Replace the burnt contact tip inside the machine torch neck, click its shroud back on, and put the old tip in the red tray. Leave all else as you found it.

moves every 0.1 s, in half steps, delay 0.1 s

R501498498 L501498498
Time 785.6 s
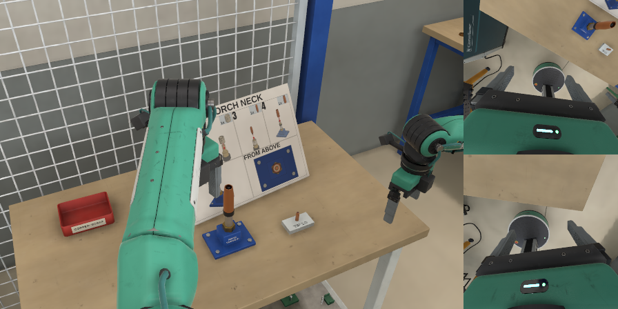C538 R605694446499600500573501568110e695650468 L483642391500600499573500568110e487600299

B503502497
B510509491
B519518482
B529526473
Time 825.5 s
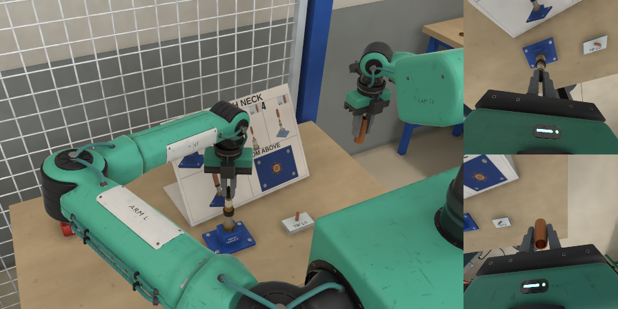C538 R590678503500600500591500542027e673635462 L500692455500600500599500514008e439621385

L500498496500388500500
L500498496501388498500
L500498496501388498500
L500498496501388498500e503498503
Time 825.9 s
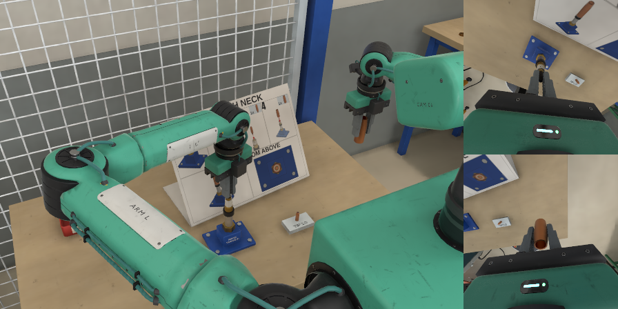C538 R590678503500600500591500542027e673635462 L500692455500600500558500581008e439621385

L500498496501388498500
L502496496501388498500
L502496496501388498500
L502496496501388498500e505496504
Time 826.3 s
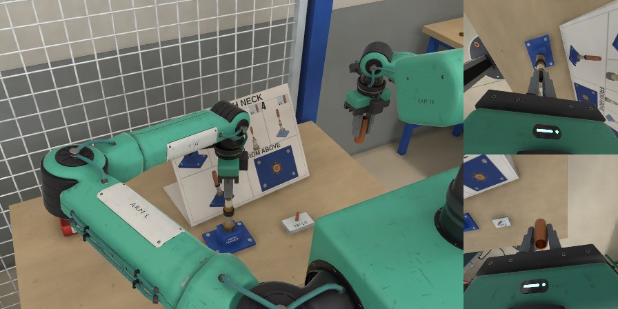C538 R590678503500600500591500542027e673635462 L500692454500600500481500598008e440620386

L500496496501388498500
L500496496501388498500
L500496496501388498500
L502496496503388499500e505492504
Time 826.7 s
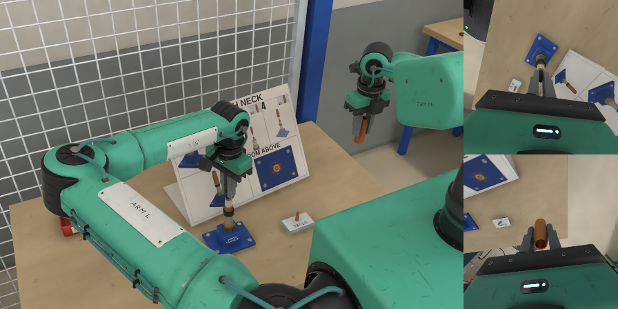C538 R590678503500600500591500542027e673635462 L500692454500600499416500554008e440619386

L502496496502390501500
L502496496500390500500
L500496496501388498500
L500494496503388499500
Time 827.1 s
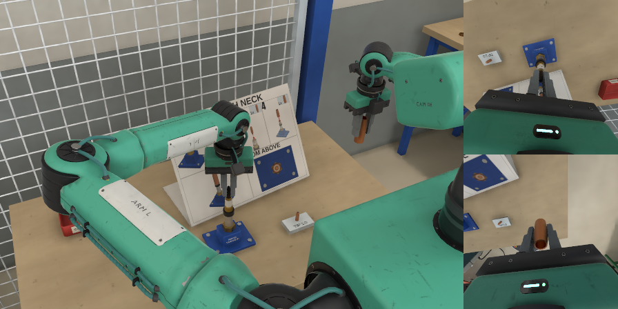C538 R590678502500600500591500542027e673635462 L500692454500600499403500477008e440618386

L500494496500388500500
L500494496500388500500e505492504
L502494496500388500500
L500494496501388498500
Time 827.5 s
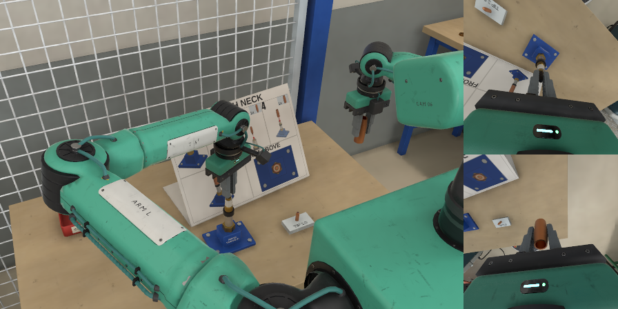C538 R590678503500600500591500542027e673635462 L500692454500600500450500413008e440617386

L499496497501388498500
L499498497500396500500e505494504
L499498497500434500500
L499498497500474500500
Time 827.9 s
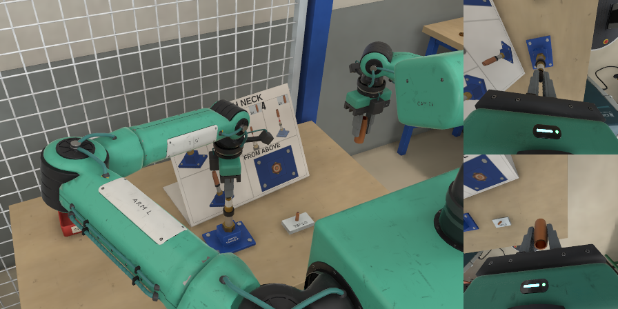C538 R590678502500600500591500542027e673635462 L500692454500600500523500403008e440615386

hold
hold
hold
L496476498
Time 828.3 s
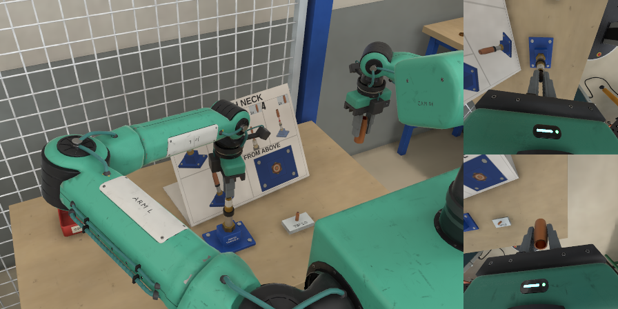C538 R590678502500600500591500542027e673635462 L500692454500600500528500404008e440615386

L487456500502500501500
L451460506505500503500
L415478512506500505500
L393492517506500505500
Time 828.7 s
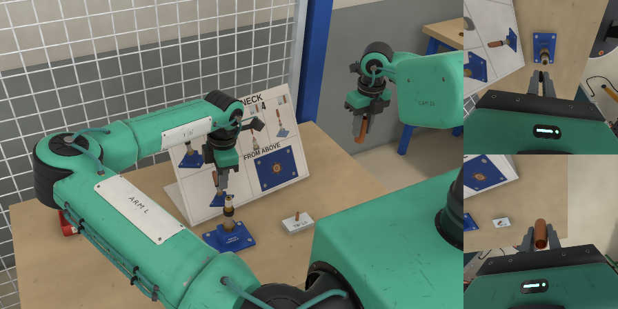C538 R590678502500600500591500542027e673635462 L491685456498600502528503404008e437613381

L387500520508500506500
L387508520508500506500
L390510520507500508500e480506471
L390512520509500509500e483506475
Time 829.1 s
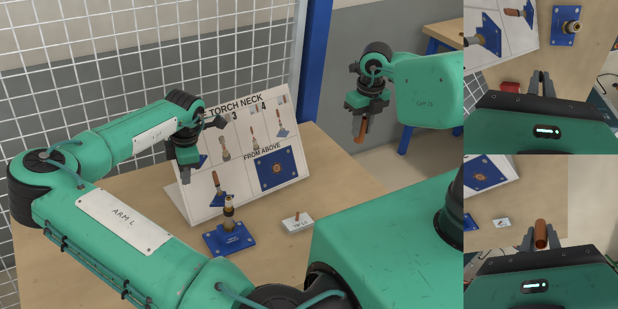C538 R590678502500600500591500542027e673635462 L468687461494600507528509404008e431614374

L390512520510500507500
L390516518508500506500
L390516518508500506500
L390516520508500506500
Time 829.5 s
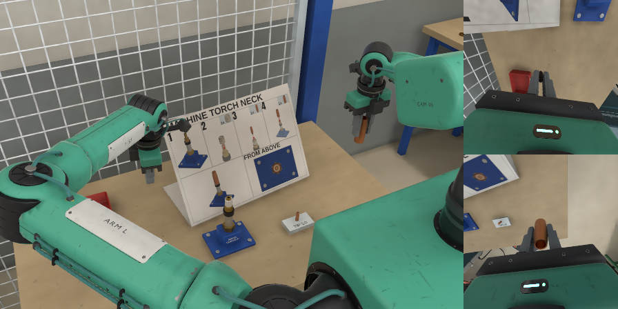C538 R590678502500600500591500542027e673635462 L445690465490599513527516405008e428617369

L390518520508500506500
L392520519510500507500
L394524519509498509500
L397530518509498509500
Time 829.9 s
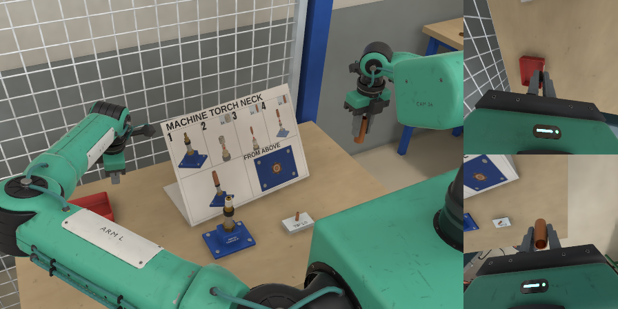C538 R590678502500600500591500542027e673635462 L422695470486597519526522406008e427622368

L399540519508500506500
L408550517508500506500
L420558516508500506500
L444560512508500506500
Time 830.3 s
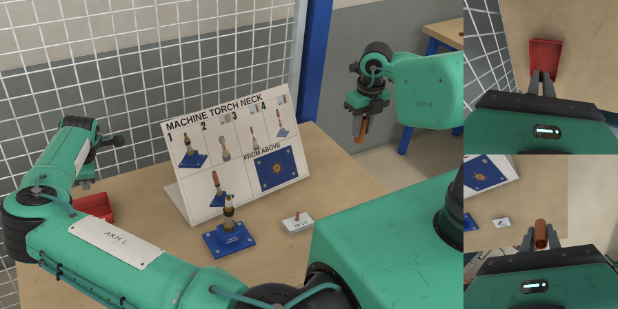C538 R589678502500600500591500542027e673635462 L402705474482595524525528407008e429630371

L464556506506500505500
L486544502505500504500
L496530500
L500516500502500501500
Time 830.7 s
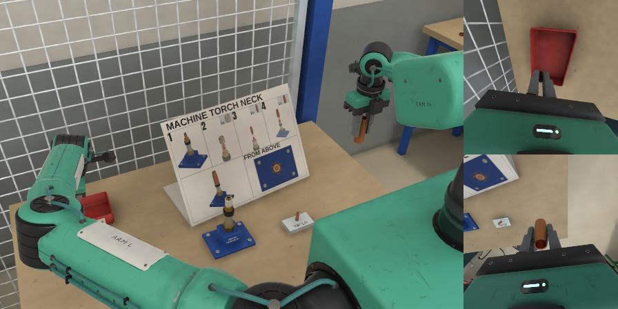C538 R590678502500600500591500542027e673635462 L396715475479594527525531408008e431636373

hold
hold
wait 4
L503496497
Le507496510
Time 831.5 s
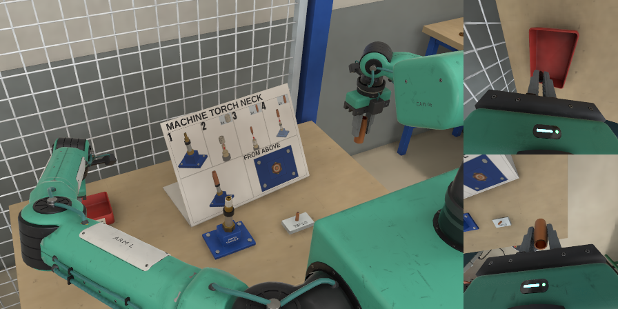C538 R590678502500600500591500542027e673635462 L396716475479594527524532408008e431637373

hold
hold
hold
L497520497
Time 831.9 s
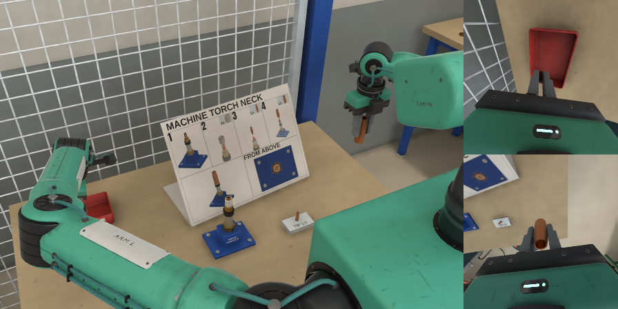C538 R590678502500600500591500542027e673635462 L397716475479594527524532408008e431636374

L493544497
L495560497
L498558499
L501544498
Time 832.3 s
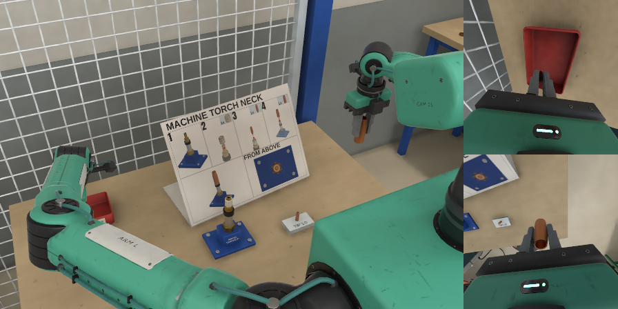C538 R590678502500600500591500542027e673635462 L395725475480594527524531408008e434642377

L502528496502500501515
hold
L502502496500500500500
L502498496
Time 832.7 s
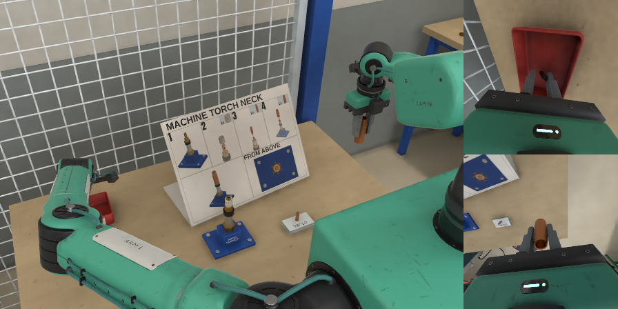C538 R590678502500600500591500542027e673635462 L395731475479594527524532409023e435645377

hold
hold
hold
hold
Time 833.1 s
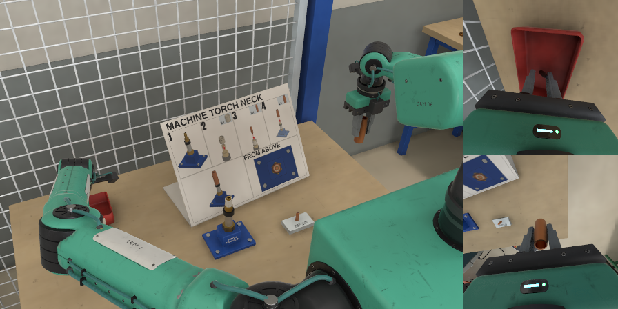C538 R590678502500600500591500542027e673635462 L396731475479594527524532408023e435645377

hold
hold
hold
hold
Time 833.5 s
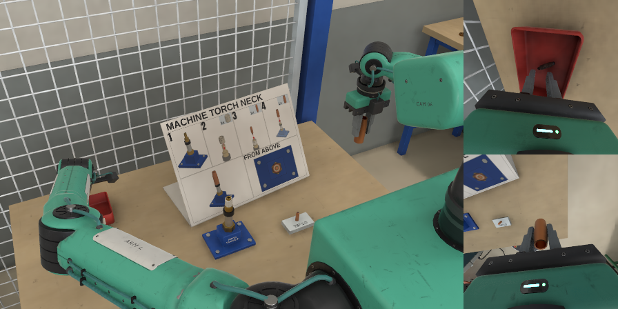C538 R590678502500600500591500542027e673635462 L396731475479594527524532408023e435645377

L501472498
L502446496
L507416494498502499500
L519406491
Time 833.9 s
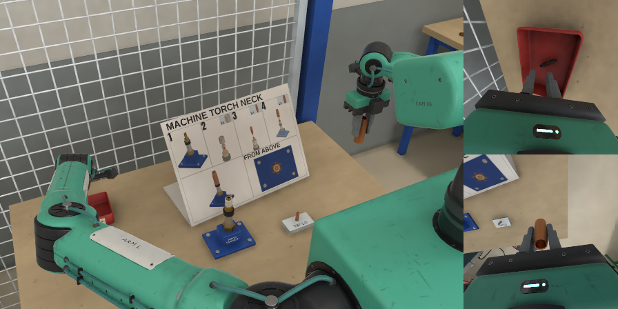C538 R590678502500600500591500542027e673635462 L396724475479594527524532408023e432639375

L548410487496504498500
L577428481495504497500
L597440476493504497500
L602446474493504497511
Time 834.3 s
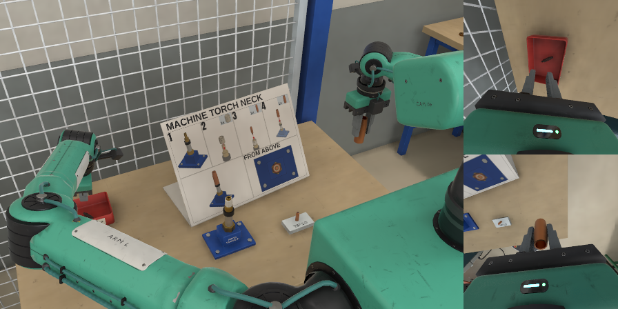C538 R590678502500600500591500542027e673635462 L407707472481595525522529407023e427628368

L604452475495504497500e496462494
L605454474495504497500e499464497
L607456474494506495500e502470501
L607456474494506495500e506472507
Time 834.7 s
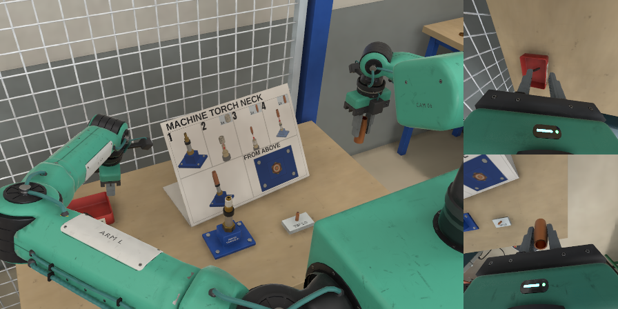C538 R590678502500600500591500542027e673635462 L429697467483596521520524405034e426620365

L607458474493504497500
L609460473493504497500
L610460476494504495500
L610462476494506495500
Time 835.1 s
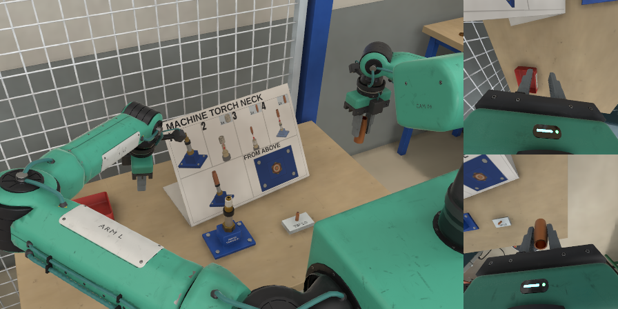C538 R590678502500600500591500542027e673636462 L451689462486597518517520404034e427614367

L610468476494506495500
L611472479495504497500
L614476482495504497500e532480546
L615480485494506495500e536482550
